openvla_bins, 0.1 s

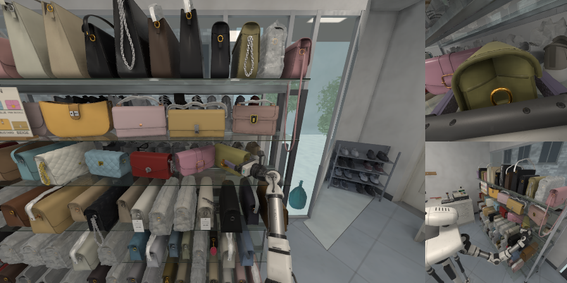R 118 96 759, -64 -29 71, 77 -19 61, 110. Base. Head 0 17. Camera 1496, 0 -96 -29

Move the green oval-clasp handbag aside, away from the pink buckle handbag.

128 128 128 128 128 128 162 128 128 128 128 128
